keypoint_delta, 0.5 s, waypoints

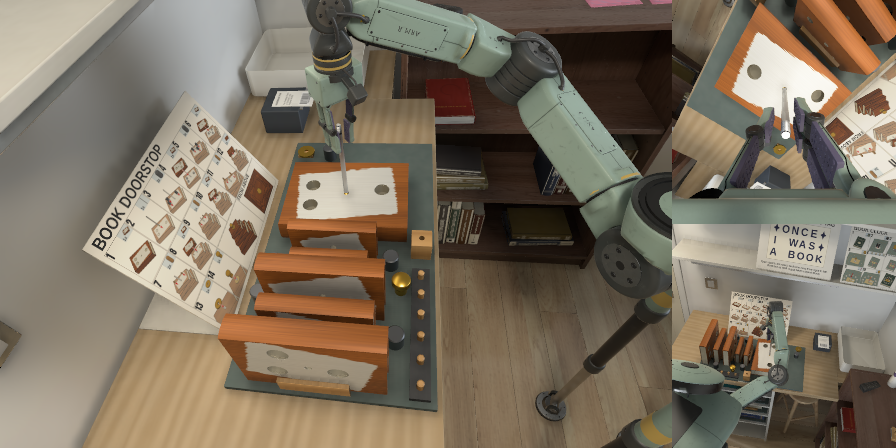R -40 492 641, 0 100 0, -85 0 -52, 24. Base. Camera 1570, -8 76 65, 100 10 0

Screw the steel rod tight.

R499500500464501500535501505 B500500500
